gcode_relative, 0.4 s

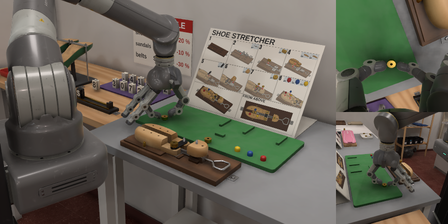R 522 246 26, 0 0 -100, -97 26 0, 23, tips 0 -25 158, 30 124 157, 0 22 161, -30 124 157. Camera -159 -745 547, 53 75 -39, 82 -57 1

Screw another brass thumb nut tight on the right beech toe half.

G91 G1 X-0.1 Y0.0 Z-2.9 A0.0 B0.0 C0.0 S10.1
M100 (thumb) 0.0 2.7 -0.9
M100 (middle) 0.0 -4.1 -0.4
